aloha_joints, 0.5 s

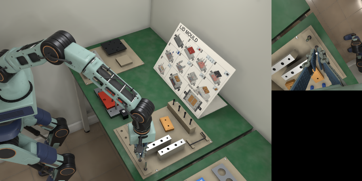R joints 40 53 -6 68 6 59 -128, 481 -431 63, 0 0 -100, -99 16 0, 6. Torso joints 335. Base. Camera 267 -964 1059, 23 64 -73, 95 -32 1
[0.705, 0.922, -0.105, 1.194, 0.099, 1.033, -2.226, 0.05, 0.335, 0.000, 0.000, 0.000]

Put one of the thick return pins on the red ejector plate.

[0.707, 0.851, -0.104, 1.158, 0.087, 1.139, -2.219, 0.00, 0.335, 0.000, 0.000, 0.000]
